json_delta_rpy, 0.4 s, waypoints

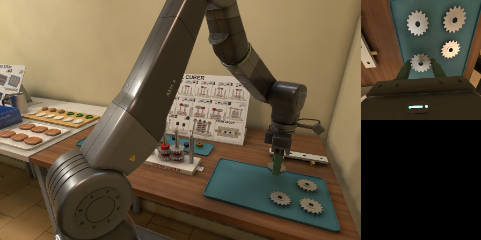R 489 -312 60, 0 0 -100, -100 -1 0, 53. Base. Camera -153 -271 443, 85 37 -37, 40 -92 -1

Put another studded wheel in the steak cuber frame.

{"arm": {"position": {"x": -10.8, "y": 127.9, "z": 73.3}, "rotation": {"roll": 0.1, "pitch": 0.1, "yaw": 0.1}, "grip": 0.39}}
